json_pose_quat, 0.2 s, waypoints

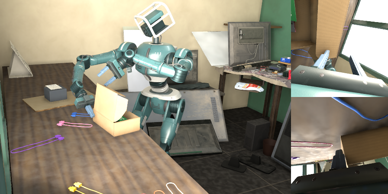R 608 -99 847, 27 74 -61, -93 35 2, 0. L 560 -56 1054, 73 -38 -56, 50 -26 83, 63. Base. Camera 1936 939 1516, -84 -44 -31, -48 88 3
{"right": {"position": [0.608, -0.099, 0.847], "rotation": [0.357, -0.506, 0.742, 0.259], "gripper": 0.000}, "left": {"position": [0.560, -0.056, 1.054], "rotation": [0.399, 0.755, 0.460, 0.241], "gripper": 0.063}, "base": [0.000, 0.000, 0.000]}

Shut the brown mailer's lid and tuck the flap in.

{"left": {"position": [0.504, -0.029, 0.988], "rotation": [0.375, 0.768, 0.469, 0.224], "gripper": 0.064}}
